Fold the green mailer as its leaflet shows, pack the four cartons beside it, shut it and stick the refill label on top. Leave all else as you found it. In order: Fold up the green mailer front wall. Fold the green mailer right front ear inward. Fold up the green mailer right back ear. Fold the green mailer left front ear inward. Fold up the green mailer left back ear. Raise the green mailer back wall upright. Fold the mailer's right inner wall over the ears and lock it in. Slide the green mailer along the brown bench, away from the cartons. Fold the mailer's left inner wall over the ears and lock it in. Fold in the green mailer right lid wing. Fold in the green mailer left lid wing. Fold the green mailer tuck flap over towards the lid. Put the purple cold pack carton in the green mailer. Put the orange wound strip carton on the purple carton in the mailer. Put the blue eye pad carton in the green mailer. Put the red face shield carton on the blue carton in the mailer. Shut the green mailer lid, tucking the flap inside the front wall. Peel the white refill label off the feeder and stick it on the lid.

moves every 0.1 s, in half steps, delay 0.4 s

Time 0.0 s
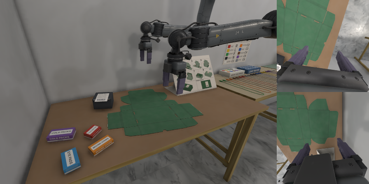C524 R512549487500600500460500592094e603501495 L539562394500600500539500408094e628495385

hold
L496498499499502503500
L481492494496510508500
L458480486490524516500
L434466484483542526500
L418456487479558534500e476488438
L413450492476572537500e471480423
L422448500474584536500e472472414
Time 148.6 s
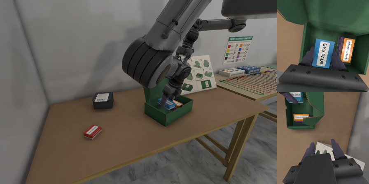C524 R569557485462591485429481567056e668489506 L538595417481595524579500562054e505517330

L500532500
L497514499
hold
hold
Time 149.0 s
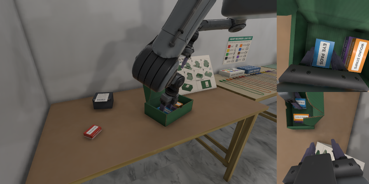C524 R569557485462591485429481567056e668489506 L537610418485597518579501562054e510522334

L500502500500500500518
hold
hold
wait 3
L500492500
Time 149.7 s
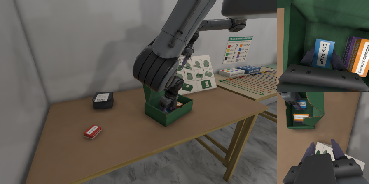C524 R569557485462591485429481567056e668489506 L537612418486597518579500562054e510522335

L501456497503500503500
L502418493506500504500
L500404481511500509500
L497412465514498512500
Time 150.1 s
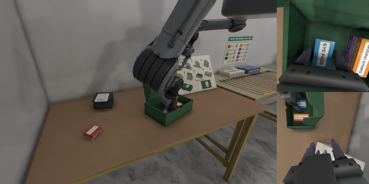C524 R569557485462591485429481567056e668489506 L537613418486597517579500562072e510522336

L478438440511488509500
L453466421506478504500
L429486411502468499500
L415496412501460497500
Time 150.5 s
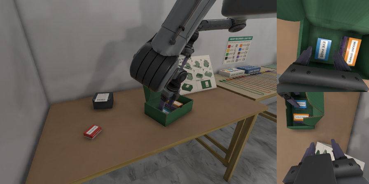C524 R569557485462591485429481567056e668489506 L538598416482596523579500562072e507519329

L405500421501448496500
L394500433501436496500
L388502446501430496500
L382502454500426494500
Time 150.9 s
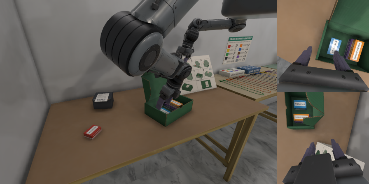C524 R569557485462591485429481567056e669489506 L528588400475594524568499573072e496504317

L385502468500418494500e510526518
L389502481500412494500e505540547
L389502496500408494500e494544567
L389504502499406492500e466518584
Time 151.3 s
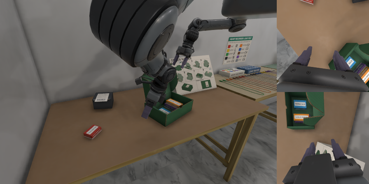C524 R569557485462591485429481567056e669489506 L506588385470594513529496596072e498498303

L389504507499406492500e439484591
L387504509499410492500e434464589
L397514506500426494500e447464578
L407528505499448496500e466476570
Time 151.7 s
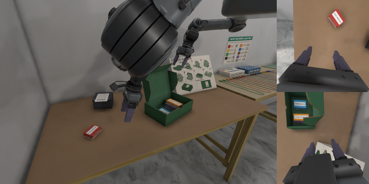C524 R569557485462591485429481567056e668489506 L481589380473596494464495593072e499504311

L420546505499472498500e487496563
L432554505
L462536500
L487512500
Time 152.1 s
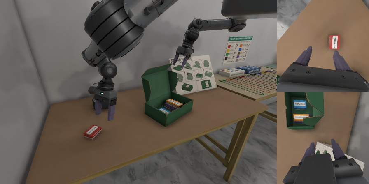C524 R569557485462591485429481567056e668489506 L456591381488597481414499551072e487498329

hold
L500502500501502502500
hold
hold
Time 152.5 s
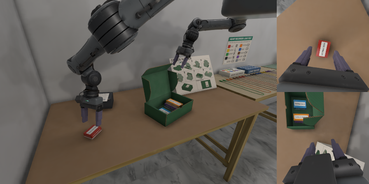C524 R569557485462591485429481567056e668489506 L442600381492597479408501540072e485499341

L501522502
L499542504
L501544504
L501534502
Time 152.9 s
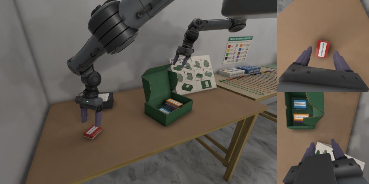C524 R569557485462591485429481567056e668489506 L442600381491597479409500540072e485499341

L499532498
L500532500
L500518500
hold
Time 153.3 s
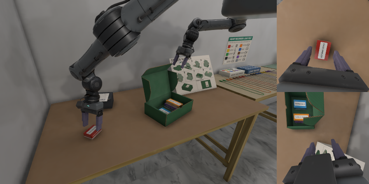C524 R569557485462591485429481567056e668489506 L442607382491597479409500541072e486501345

L499500498
hold
hold
hold
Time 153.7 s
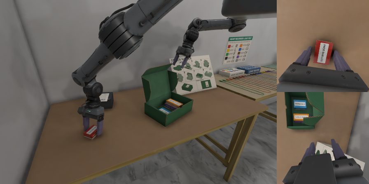C524 R569557485462591485429481567056e668489506 L442613382491597479409500541072e488503349

L500500500500500500495
hold
L500500500
hold
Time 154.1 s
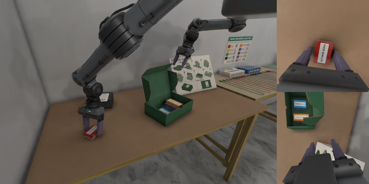C524 R569557485462591485429481567056e668489506 L442613382491597479409500541072e488503349

L500500500500500500495
hold
L500500500500500500495
hold
L500500500500500500495
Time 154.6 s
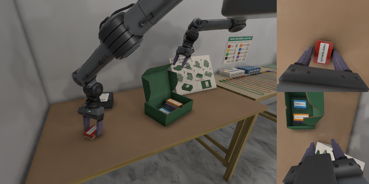C524 R569557485462591485429481567056e668489506 L442613382491597479409500541062e488503349

hold
L500500500500500500495
hold
L500500500500500500495
